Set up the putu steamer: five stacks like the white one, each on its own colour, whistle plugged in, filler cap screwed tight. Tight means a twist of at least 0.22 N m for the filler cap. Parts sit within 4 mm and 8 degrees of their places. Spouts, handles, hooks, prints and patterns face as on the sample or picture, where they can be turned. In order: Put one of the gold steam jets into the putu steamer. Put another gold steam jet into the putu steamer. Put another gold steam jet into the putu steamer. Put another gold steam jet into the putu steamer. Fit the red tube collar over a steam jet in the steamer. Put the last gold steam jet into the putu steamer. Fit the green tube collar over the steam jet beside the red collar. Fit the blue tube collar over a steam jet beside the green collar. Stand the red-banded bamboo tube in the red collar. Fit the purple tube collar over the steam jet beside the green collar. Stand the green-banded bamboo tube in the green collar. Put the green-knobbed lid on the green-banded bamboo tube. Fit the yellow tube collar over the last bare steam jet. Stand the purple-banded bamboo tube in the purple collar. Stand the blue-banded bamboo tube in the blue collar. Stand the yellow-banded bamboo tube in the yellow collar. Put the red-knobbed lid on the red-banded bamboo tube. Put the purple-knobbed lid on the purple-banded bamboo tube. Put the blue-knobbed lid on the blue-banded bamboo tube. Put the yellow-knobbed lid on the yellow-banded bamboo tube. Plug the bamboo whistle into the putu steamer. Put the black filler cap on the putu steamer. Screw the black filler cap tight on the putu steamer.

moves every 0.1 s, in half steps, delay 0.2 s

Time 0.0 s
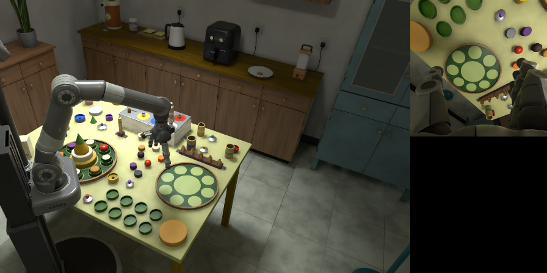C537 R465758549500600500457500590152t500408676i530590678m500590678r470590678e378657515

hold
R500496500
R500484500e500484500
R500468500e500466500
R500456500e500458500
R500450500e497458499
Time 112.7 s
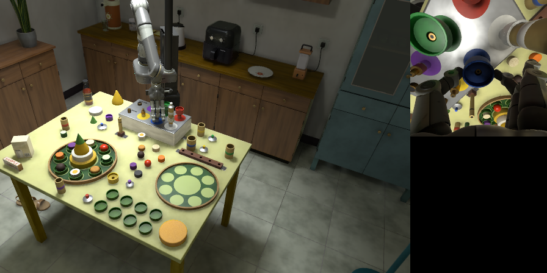C537 R443778674501600494523494403063t500455676i530606672m500541678r470603673e412636739

hold
hold
R498502501501500502500t500507499i500502499m500489498r500504498
Rt500502500i500501500m500496500r500501499
R500500500t500499500m500501500r500499500
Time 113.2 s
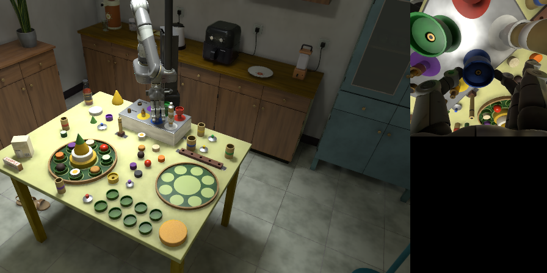C537 R443778674501600494524494403063t500455676i530606672m500541678r470603673e412637738

R500496500t500498500m500502500r500499501
R498486501t500497500m500503500r500496502
R491474500t500496500m500504500
R474466501t500491500i500509494m500508500r500511493
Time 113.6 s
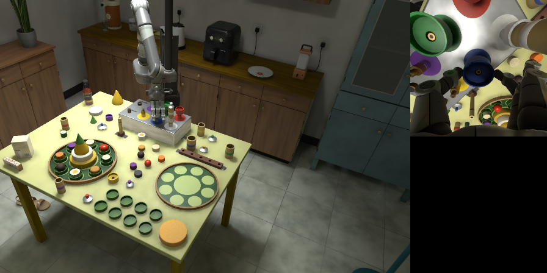C537 R443778674500600495524495403068t500453676i530606672m500544678r470603673e413637738

R456468500t500505500i500519485m500495500r500525482
R434476499500498500500t500505500m500495500
R414484499t500505500m500495500
R402492500500498500500t500505500m500496500r500504496
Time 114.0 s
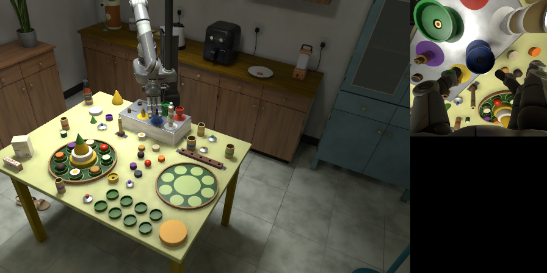C537 R436771674500600494524494403072t500451676i530615665m500546678r470617664e410634744

R397500500500498500500t500501500m500498500
R398504497500498500500t500504499i500503497m500494499r500499501
R396506498500498500500t500503500i500504496m500498500r500501499
R396508498500498500500t500503499m500495499r500499501
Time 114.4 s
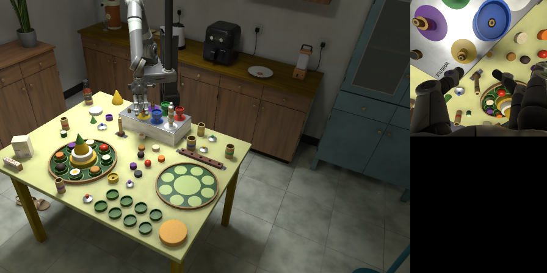C537 R414770673501600494526494404063t500455676i530620661m500541678r470624657e403632748

R396508498500498500500t500502500m500501500r500499500
R397510500501498502500r500503497
R399510499501498502500
R398510497500498500500
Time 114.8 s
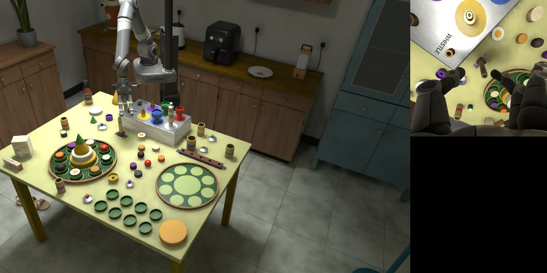C537 R391771673502600494527494404057t500458676i530620661m500538678r470621661e394634748

R396510498500498500500
R397512500498498501500
R399512499498498501500
R398510497501498502500
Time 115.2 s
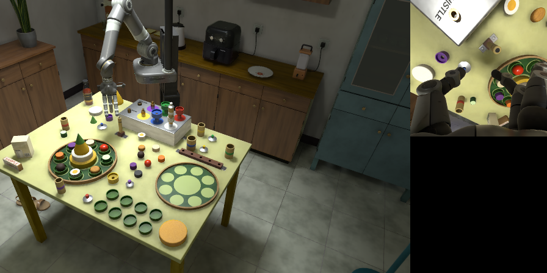C537 R368774672502600494529494405058t500458676i530620661m500539678r470622659e384637747

R396510498501498502500
R396512498
R397514500498498501500
R399514499498496501500
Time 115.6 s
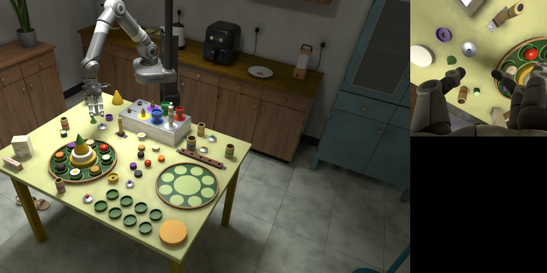C537 R345776672502600495531494405058t500458676i530620661m500539678r470623659e373642746

R398514497
R398516497
R399520499500498500500
R401524498
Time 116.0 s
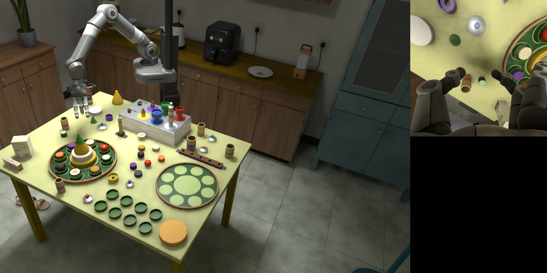C537 R325779672502600494533494406058t500458676i530620661m500539678r470623659e361651745

R403528497499498503500
R416530498499498503500
R434532499
R460532498
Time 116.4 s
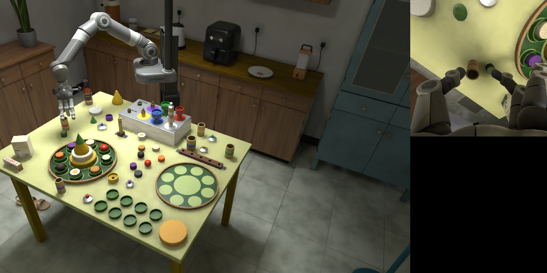C537 R300785671502600495534494406058t500458676i530620661m500539678r470623659e350663743

R480526500
R494514501
hold
hold
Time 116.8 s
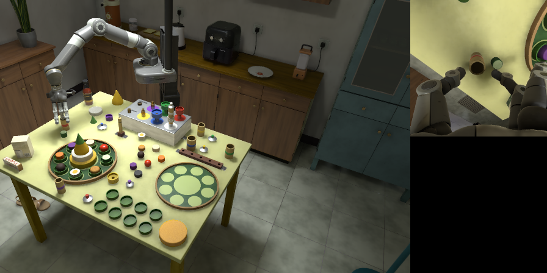C537 R292792671502600494535494406058t500458676i530620661m500539678r470623659e344672741

hold
R500506500
R500516500
R500526500
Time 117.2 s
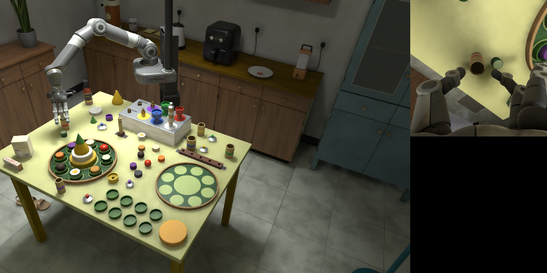C537 R292792671502600494535494406058t500458676i530620661m500539678r470623659e344672741

R500532500r500502498
R500532500t500503500i500504496m500495500r500501499
R500530500i500505495m500497500r500502498
R501524502t500505500m500496500
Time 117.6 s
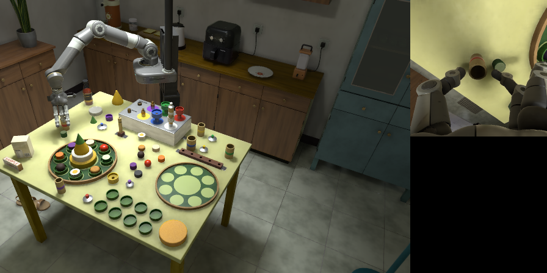C537 R292798671502600494535494406058t500458676i530620661m500539678r470622659e343674740

R500516500t500505500m500496500
R500508500500498500500t500505500m500496500
Rt500505500m500496500
Rt500505500m500496500
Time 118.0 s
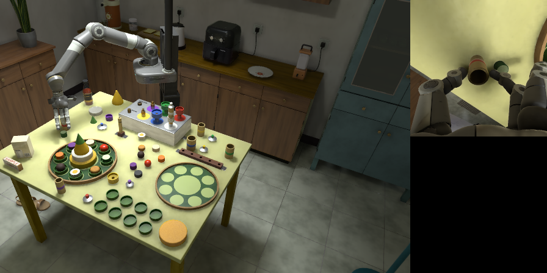C537 R292803671502600494535494406048t500463676i530619662m500534678r470621660e341677739

Rt500505500m500496500
Rt500501500m500500501
Rt500503499i500505496m500495499r500502498
R500498500t500506498i500501499m500489497r500499501
R503486501t500508498i500496503m500486496r500495504
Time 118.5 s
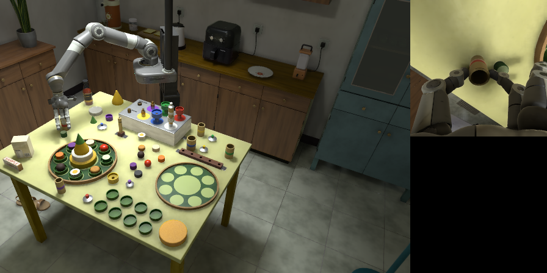C537 R292803671502600494535494407042t500467676i530619662m500532678r470621660e341678739

R505472502i500492506r500492506
R519456503t500509498i500493505m500487497r500492506
R537446503i500497502r500492506
R563444505i500499500r500492505
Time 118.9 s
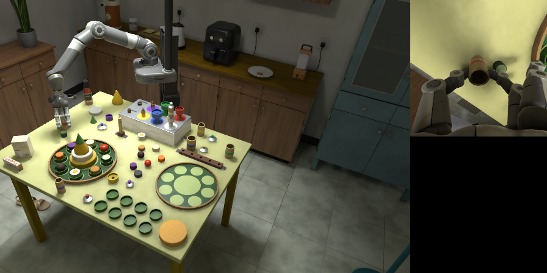C537 R293799671502600494535494407039t500468676i530611668m500530678r470615665e342676740

R582446507r500495503
R591450508
R594454509i500504497m500486496r500496502
R594458511
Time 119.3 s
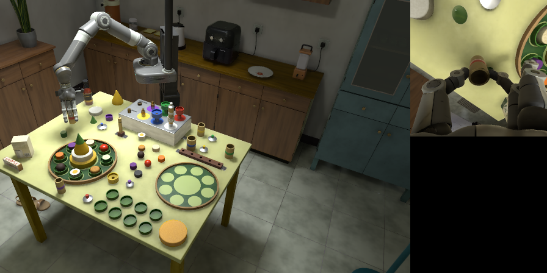C537 R308787672501600494535494407039t500468676i530603673m500530678r470606671e350662743

R596458510r500495503
R598460509r500495502
R595460508
R595462508501498497500
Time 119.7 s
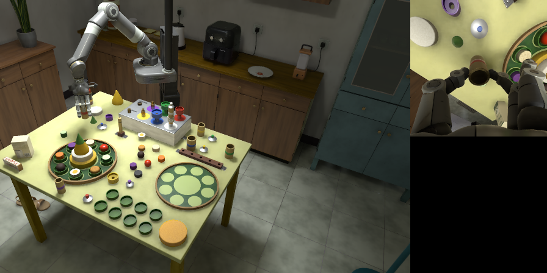C537 R329777674501600494535494407039t500468676i530602674m500530678r470602673e363648747

R598462509r500496502
R598462509
R598462509
R597462507
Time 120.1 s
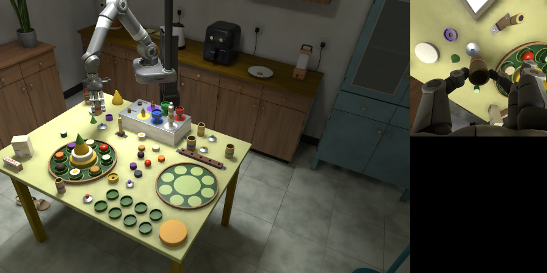C537 R351769676502600494536494407039t500468676i530602674m500530678r470597675e375638752

R595464508
R598464509
R598464509500498500500
R598466509
